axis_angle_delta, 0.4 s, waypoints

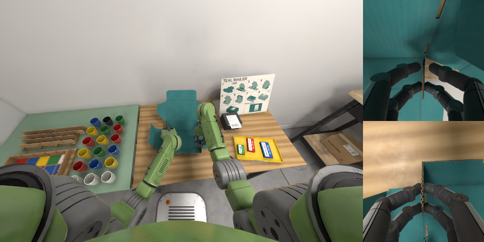R 446 -125 76, -26 0 -97, -1 100 0, 0, tips 19 -7 145, 18 5 145, -18 5 145, -18 -7 145. L 544 98 62, 69 21 -69, -18 98 11, 12, tips 19 15 142, 18 -12 145, -18 -7 146, -18 7 145. Base. Head 0 54. Camera 104 0 798, 58 0 -81, 0 -100 0

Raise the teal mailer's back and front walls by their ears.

right position: -0.1 0.0 -0.5; rotation: -0.55 0.26 -0.80 0.4; thumb: 0.0 3.0 -2.0; index: 0.0 -3.9 -3.1; middle: 0.0 -4.0 -3.2; ring: 0.0 3.9 -2.9
left position: -0.1 0.1 -0.4; rotation: 0.20 0.98 -0.09 0.5; gripper: 4.1; thumb: 0.0 1.4 0.3; index: 0.0 -1.6 0.2; middle: 0.0 1.1 -0.6; ring: 0.0 -1.0 -0.5
base: 0.0 0.0 0.0
